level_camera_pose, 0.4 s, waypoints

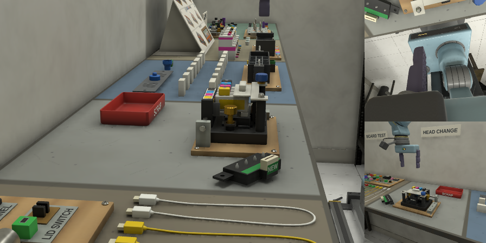R 133 58 881, 0 100 0, 14 0 99, 72. Base. Camera 1141, 0 27 96, 100 1 0
R533514470500600500514500599072 B500500500

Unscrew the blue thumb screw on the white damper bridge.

R535519479500600500528500596032
